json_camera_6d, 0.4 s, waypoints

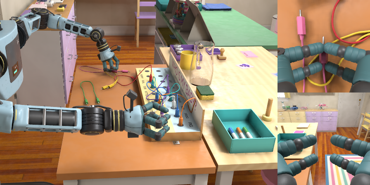R 92 75 959, 100 -2 9, 9 42 -90, 19, tips 19 -18 109, 19 18 109, -19 18 109, -19 -18 109. L -129 -110 1850, 40 87 29, -23 40 -88, 0, tips 19 7 108, 19 -7 108, -19 -10 108, -19 10 108. Base. Camera 696, 2 -91 -42
{"right": {"position": [0.092, 0.075, 0.959], "rotation": [0.019, -0.909, -0.416, 0.091, 0.416, -0.905], "gripper": 0.019, "thumb": [0.019, -0.018, 0.109], "index": [0.019, 0.018, 0.109], "middle": [-0.019, 0.018, 0.109], "ring": [-0.019, -0.018, 0.109]}, "left": {"position": [-0.129, -0.110, 1.850], "rotation": [0.887, -0.283, -0.365, -0.235, 0.405, -0.884], "gripper": 0.000, "thumb": [0.019, 0.007, 0.108], "index": [0.019, -0.007, 0.108], "middle": [-0.019, -0.010, 0.108], "ring": [-0.019, 0.010, 0.108]}, "base": [0.000, 0.000, 0.000]}

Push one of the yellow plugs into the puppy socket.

{"right": {"position": [0.092, 0.076, 0.959], "rotation": [0.017, -0.909, -0.417, 0.086, 0.417, -0.905], "gripper": 0.019, "thumb": [0.019, -0.018, 0.109], "index": [0.019, 0.017, 0.109], "middle": [-0.019, 0.018, 0.109], "ring": [-0.019, -0.019, 0.109]}, "left": {"position": [-0.173, -0.112, 1.856], "rotation": [0.874, -0.263, -0.409, -0.289, 0.397, -0.871], "gripper": 0.000, "thumb": [0.019, 0.007, 0.108], "index": [0.019, -0.004, 0.106], "middle": [-0.019, -0.008, 0.106], "ring": [-0.019, 0.008, 0.106]}, "base": [0.000, 0.000, -0.001]}
